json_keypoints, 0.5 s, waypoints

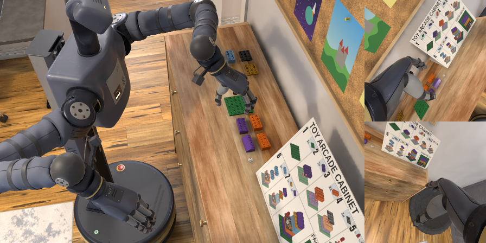R 337 -511 276, 0 0 -100, 100 0 0, 96, tips 15 -12 123, 21 106 124, 4 106 125, -13 107 122, -28 104 102. L 540 -84 256, 0 0 -100, -99 12 0, 76, tips 15 -1 124, 24 -91 125, 6 -93 125, -10 -40 66, -22 -39 60. Base. Camera 606 -930 1187, -17 62 -77, 97 22 -4
{"right": {"points": [336.7, -510.8, 396.3, 278.7, -510.6, 276.3, 394.7, -510.6, 276.3], "thumb": [14.9, -12.0, 123.1], "index": [21.1, 105.6, 124.2], "middle": [3.9, 106.3, 125.3], "ring": [-12.6, 106.7, 121.6], "little": [-28.2, 104.4, 102.2]}, "left": {"points": [539.4, -84.2, 376.3, 491.9, -78.1, 256.2, 587.5, -89.4, 256.4], "thumb": [15.3, -0.5, 124.2], "index": [23.9, -90.6, 125.2], "middle": [6.1, -93.0, 125.3], "ring": [-9.7, -39.9, 66.4], "little": [-21.5, -39.3, 59.9]}, "base": [0.0, 0.0, 0.000]}

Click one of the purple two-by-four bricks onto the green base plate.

{"right": {"points": [337.1, -509.5, 396.7, 279.1, -509.6, 276.7, 395.1, -509.5, 276.7]}, "left": {"points": [554.5, -14.9, 330.7, 519.4, 13.6, 210.9, 589.0, -42.9, 210.6], "thumb": [15.4, -4.3, 124.3], "index": [23.7, -88.4, 125.3], "middle": [6.1, -89.0, 125.3], "ring": [-9.7, -40.9, 66.4], "little": [-20.5, -39.3, 59.9]}}
